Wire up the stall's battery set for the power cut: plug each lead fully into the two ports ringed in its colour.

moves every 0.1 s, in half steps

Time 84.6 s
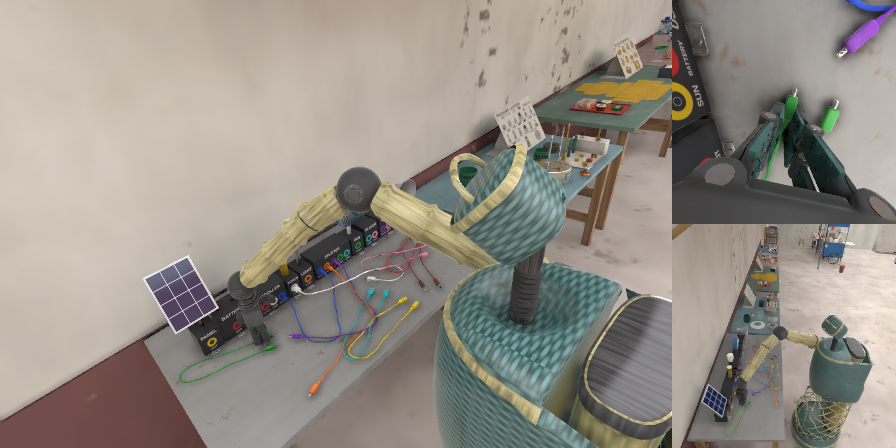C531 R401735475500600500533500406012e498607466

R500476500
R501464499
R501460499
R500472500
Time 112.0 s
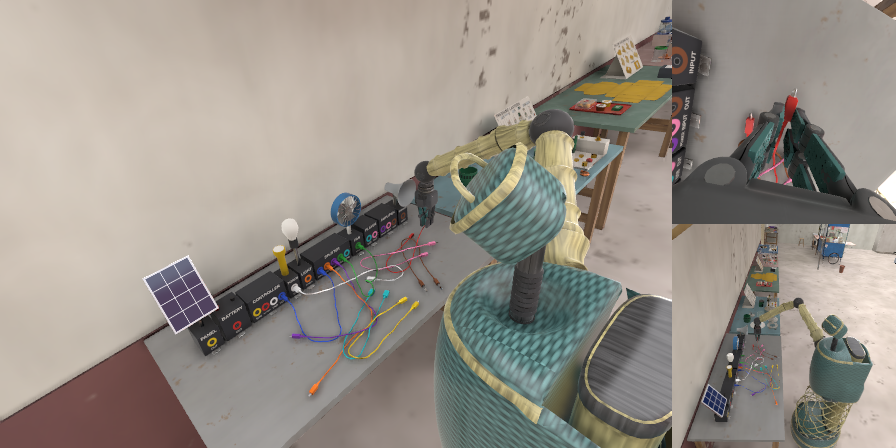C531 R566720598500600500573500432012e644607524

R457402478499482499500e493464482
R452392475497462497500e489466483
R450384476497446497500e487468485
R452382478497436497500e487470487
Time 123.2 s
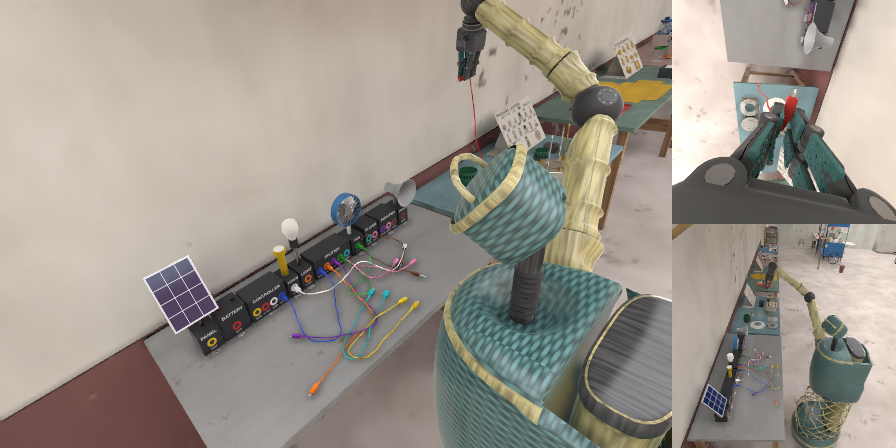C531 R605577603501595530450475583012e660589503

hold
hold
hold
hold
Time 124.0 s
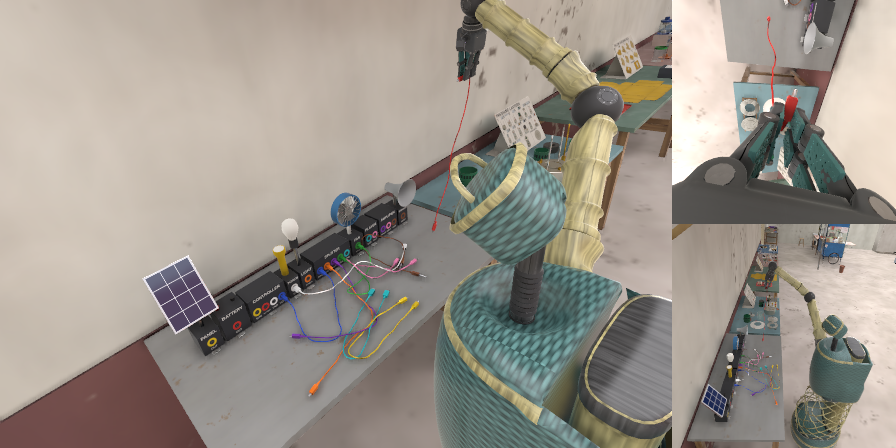C531 R605577603501595530450475583012e660589503

hold
hold
hold
hold
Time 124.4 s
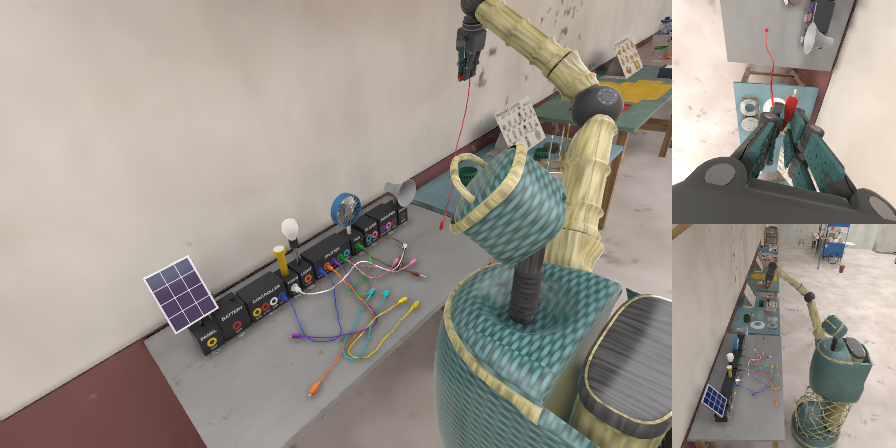C531 R605577603501595530450475583012e660589503

hold
hold
hold
hold
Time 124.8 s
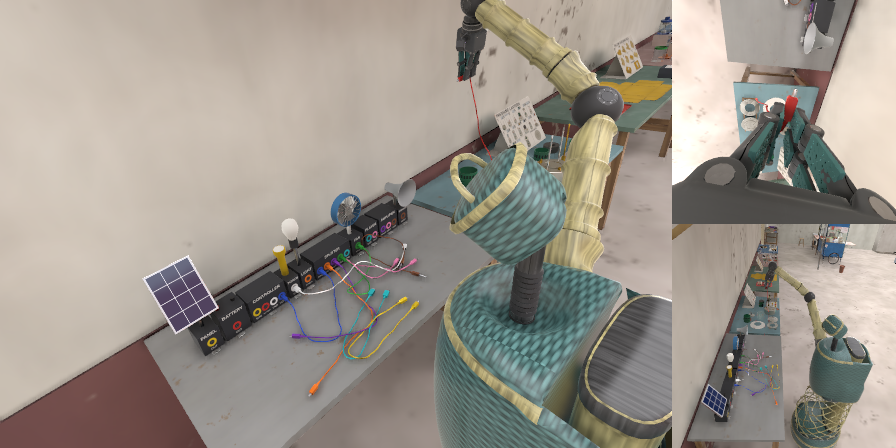C531 R605577603501595530450475583012e660589503

hold
hold
hold
hold
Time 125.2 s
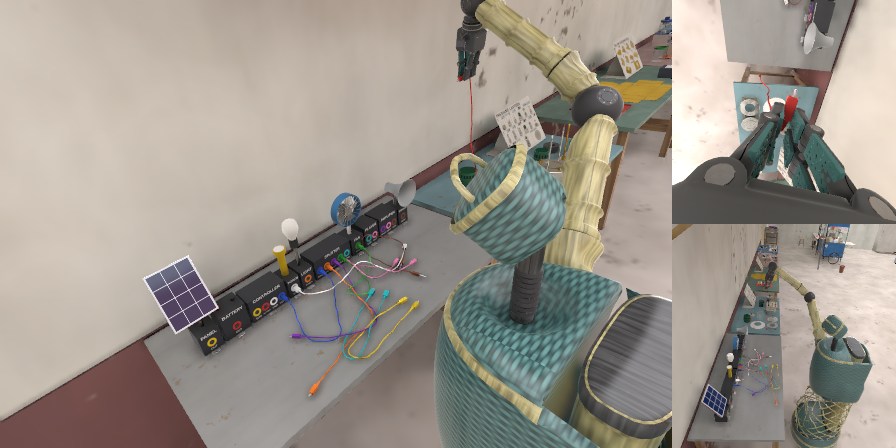C531 R605577603501595530450475583012e660589503

hold
hold
hold
hold
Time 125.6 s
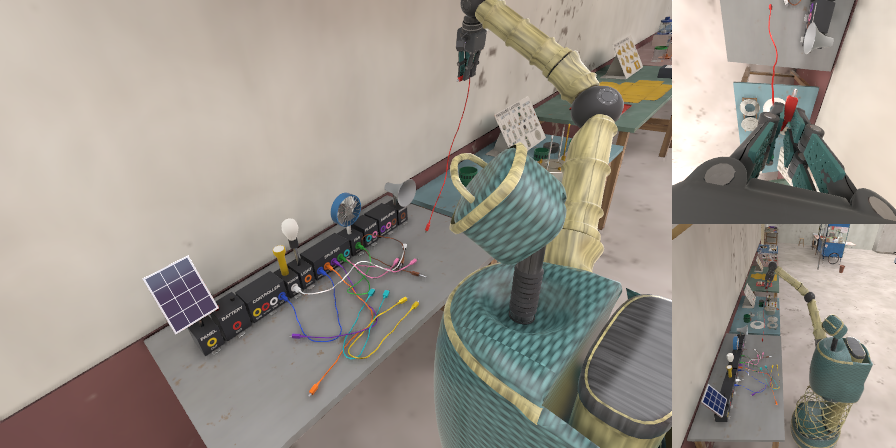C531 R605577603501595530450475583012e660589503

hold
hold
hold
hold
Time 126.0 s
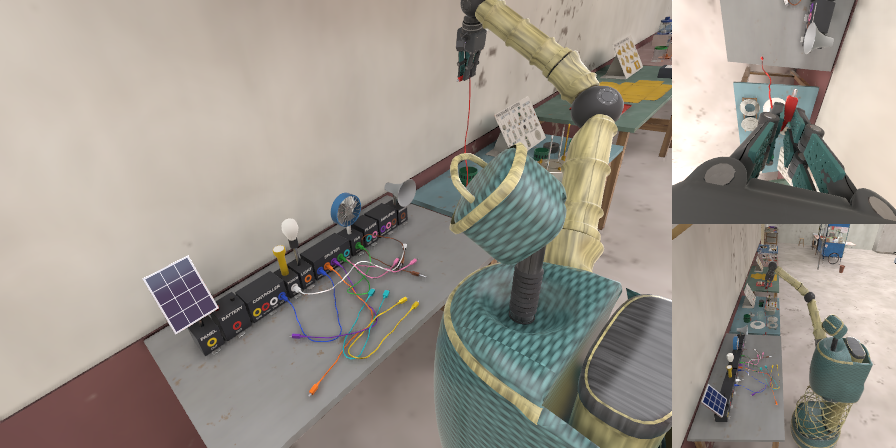C531 R605577603501595530450475583012e660589503

hold
hold
hold
hold
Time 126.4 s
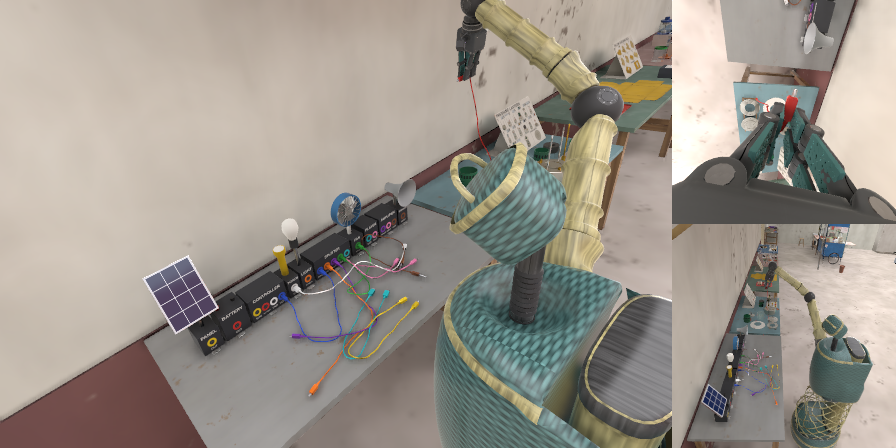C531 R605577603501595530450475583012e660589503

hold
hold
hold
hold
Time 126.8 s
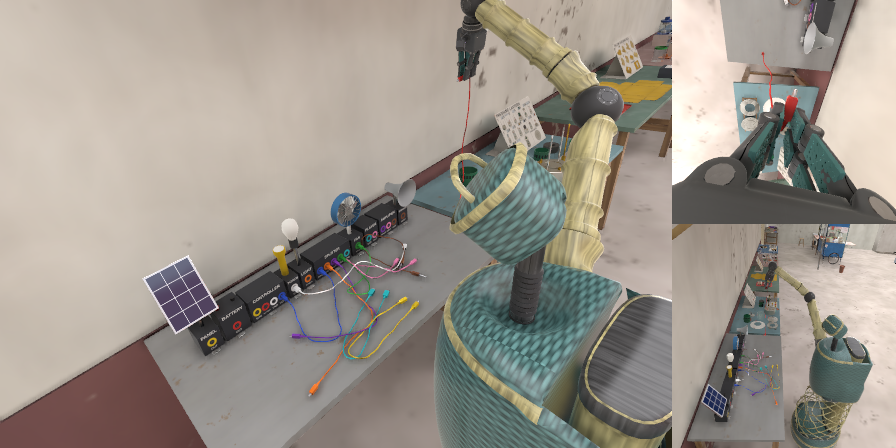C531 R605577603501595530450475583012e660589503

hold
hold
hold
hold
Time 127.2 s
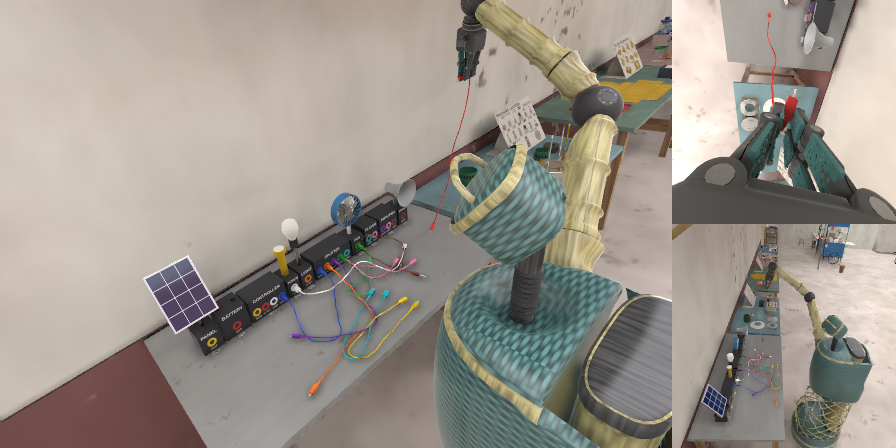C531 R605577603501595530450475583012e660589503

hold
hold
hold
hold
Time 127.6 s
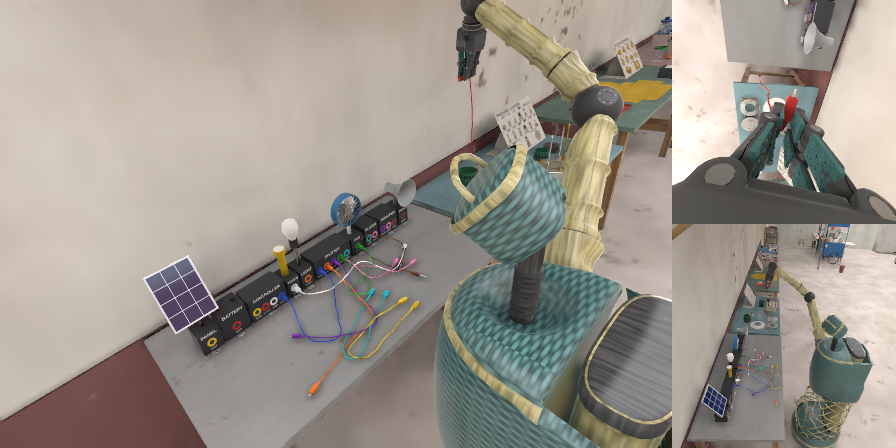C531 R605577603501595530450475583012e660589503

hold
hold
hold
hold
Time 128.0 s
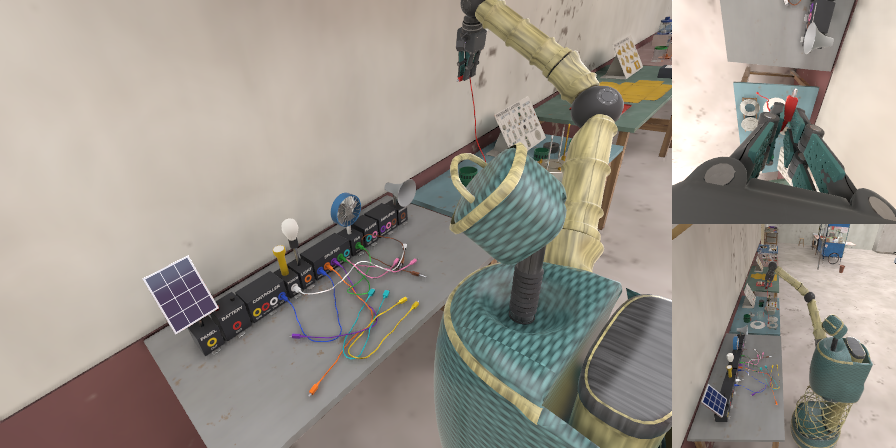C531 R605577603501595530450475583012e660589503

hold
hold
hold
hold
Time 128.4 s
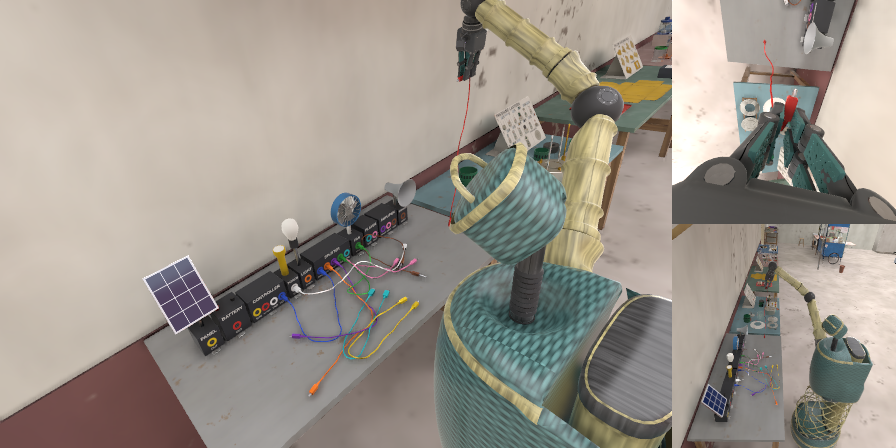C531 R605577603501595530450475583012e660589503

hold
hold
hold
hold
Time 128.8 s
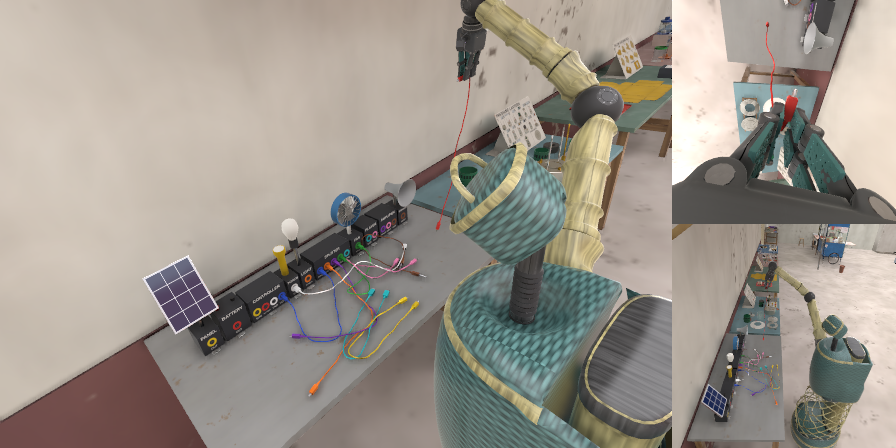C531 R605577603501595530450475583012e660589503

hold
hold
hold
hold
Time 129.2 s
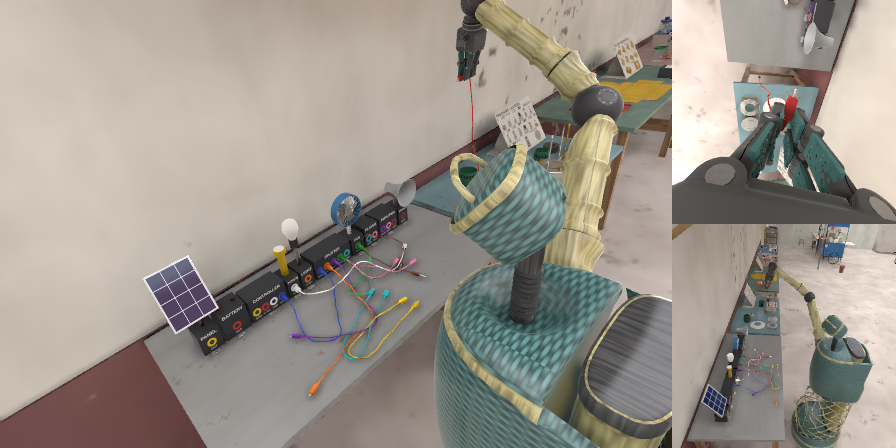C531 R605577603501595530450475583012e660589503

R490496490497498503500
R480494483494494506500e494502506
R469490475490492507500e490500507
R459490468489492509500e486496506
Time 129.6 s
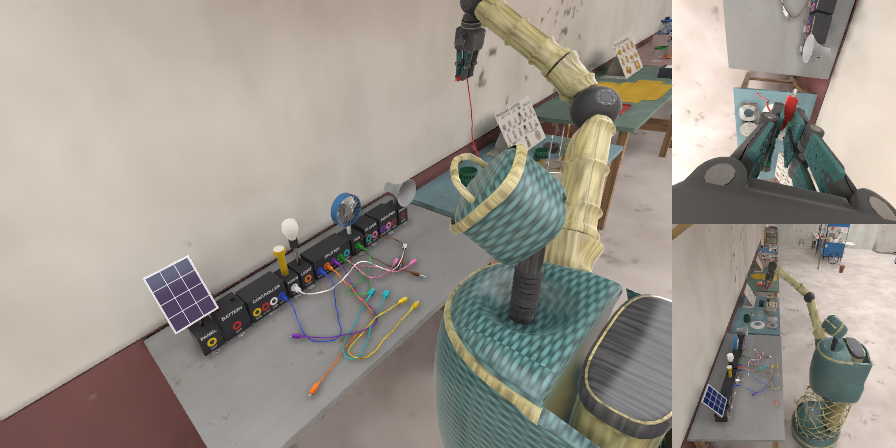C531 R601576600497597526448476582012e659590504

R447486459485492510500e482492504
R438484452483490511500e475488506
R426482444480486511500e470484504
R418480435479486510500e466478500
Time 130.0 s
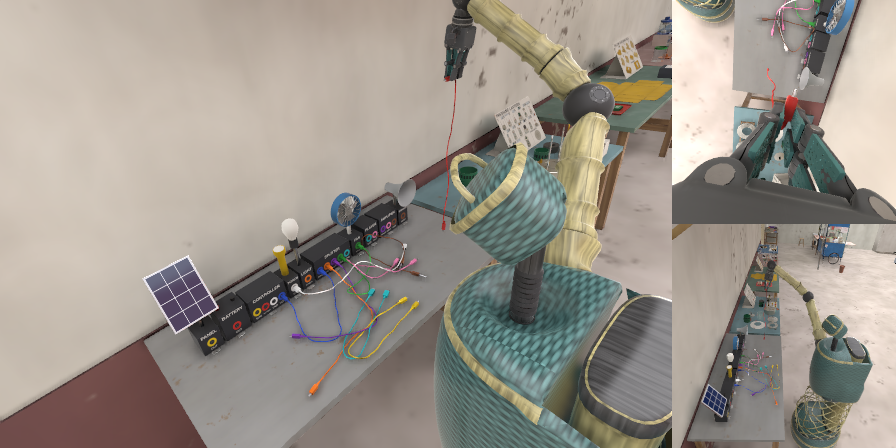C531 R588573590488598513443482580012e654587505

R408478431483488506500e463472495
R399480426490486501500
R393482423496486499500
R392484424497488497500
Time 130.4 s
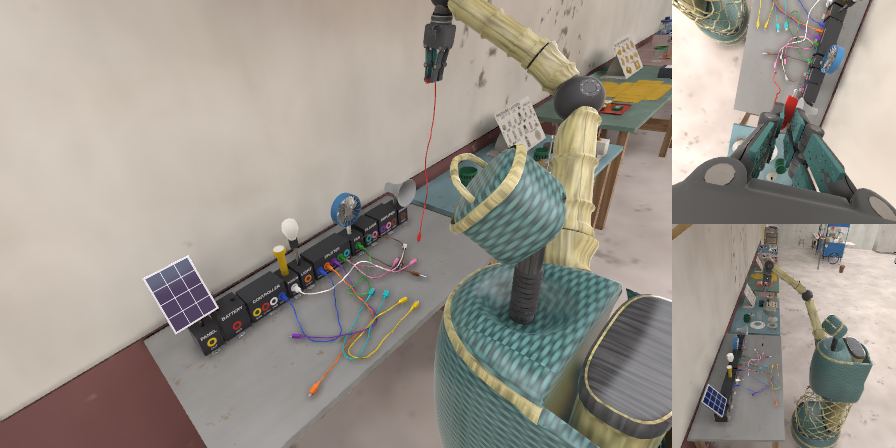C531 R567569574485599504435488575012e646580503

R392488427499488499500e456472493
R388494429499488499500e450474496
R388496431499488496500e445472493
R388498431500488497500e441472492
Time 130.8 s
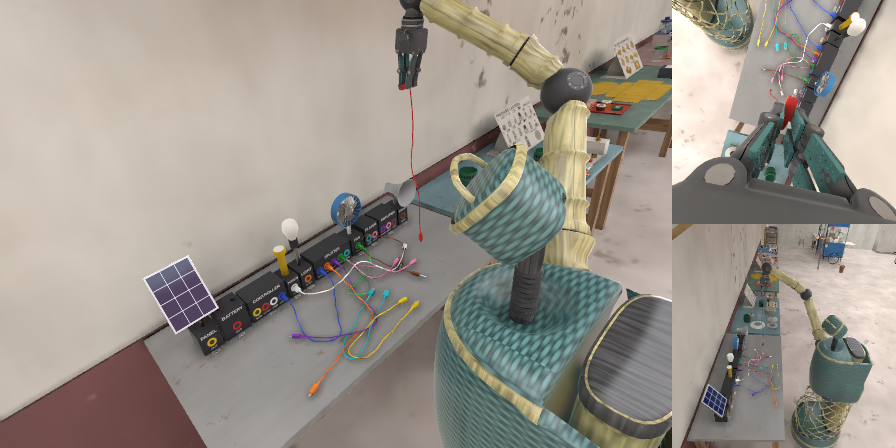C531 R544567559488599501428490569012e635574501

R386500430500488497500e436472490
R388500431500488497500e432472489
R386500433500488497500e426474489
R388502431499488499500
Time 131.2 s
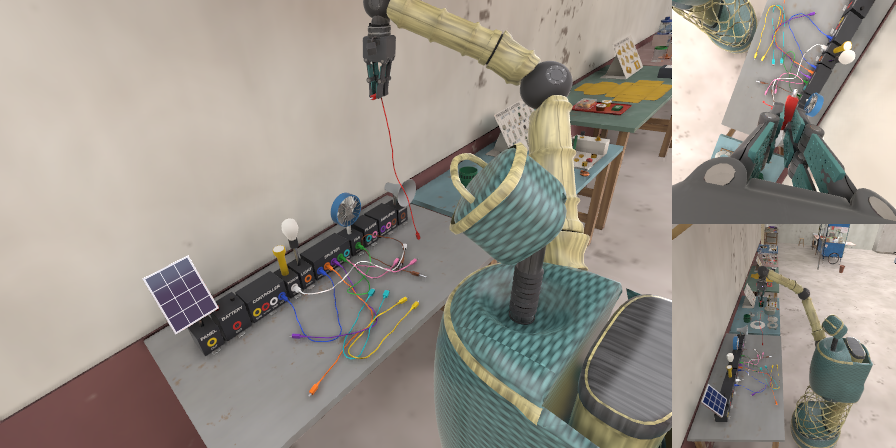C531 R519567544491600501422492562012e620568498

R389504433499486499500
R391506434500488497500
R389510436500488497500e414484485
R388514434500488497500e412490486
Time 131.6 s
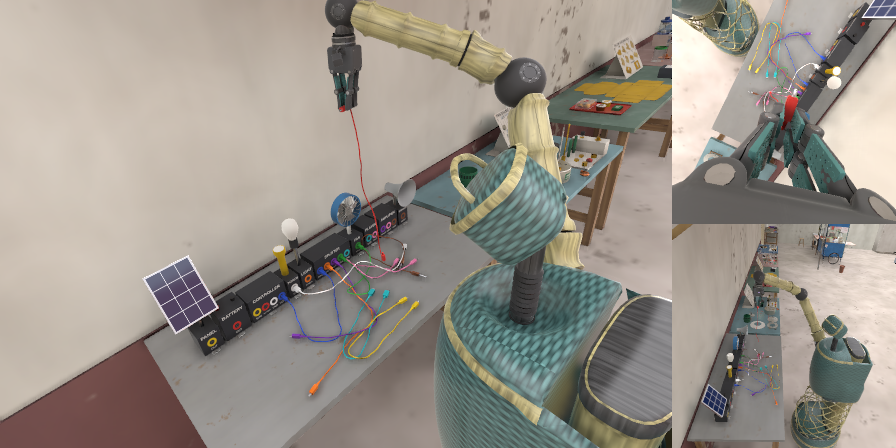C531 R495569529493600499416495554012e601563494

R389518436500488497500e411492485
R391522437500488497500e411494482
R391524437501488499500e409498478
R392526436501488499500e409502475
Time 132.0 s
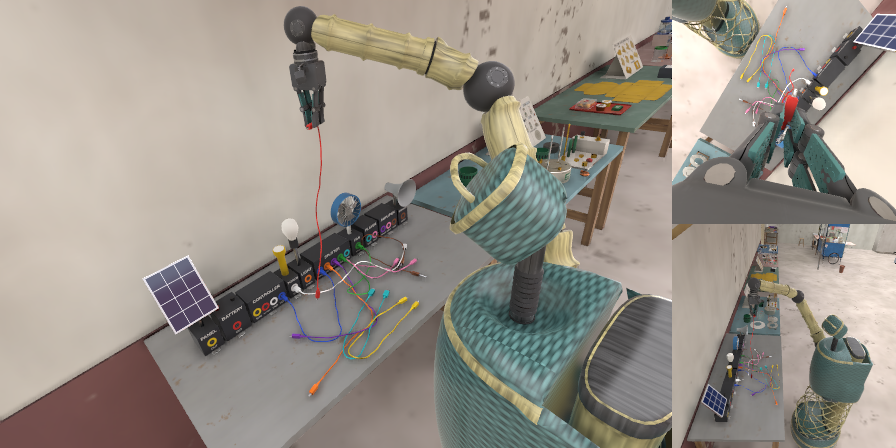C531 R470574515496600499411497546012e581562490

R395528433506488503500e422500474
R402532428507488507500e439498473
R418536424507488507500e457498478
R433542420504490507500e469498480
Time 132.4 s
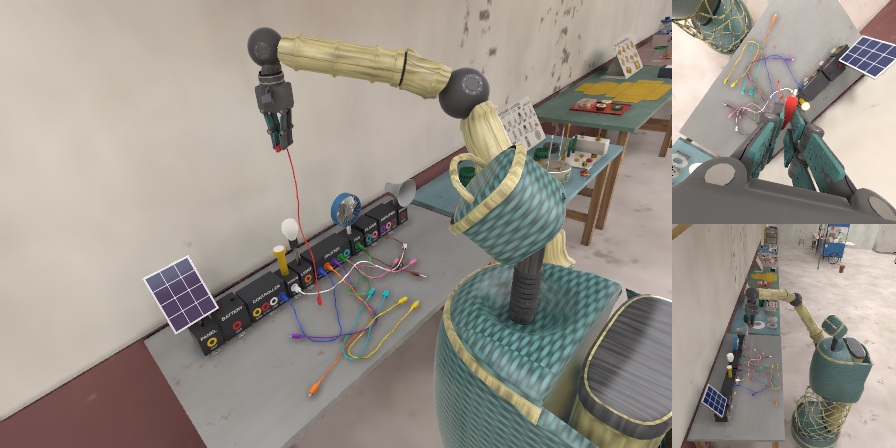C531 R449581499494600503408493538012e566562484

R449552413e477496480
R461560405499502499500e479496479
R467566400497512497500
R468572401494520497500
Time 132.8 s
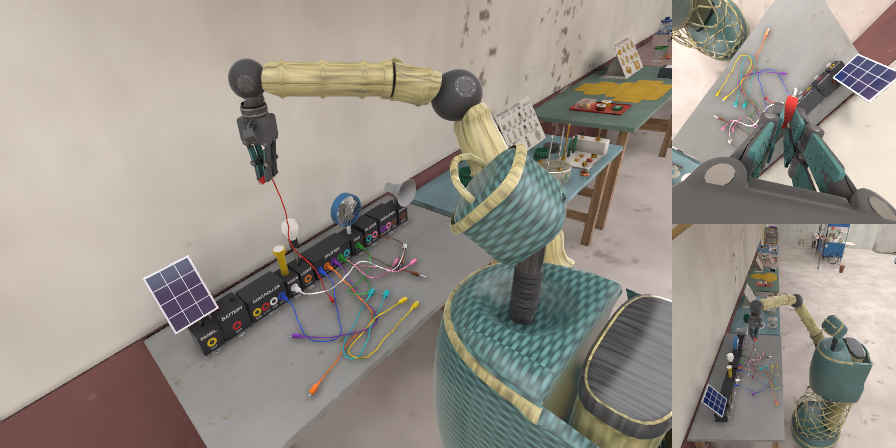C531 R439594478494600504408493540012e560560478

R473582408496522499500
R477590415496522499500
R480594418496522499500e477498480
R480596421497522500500e473500479
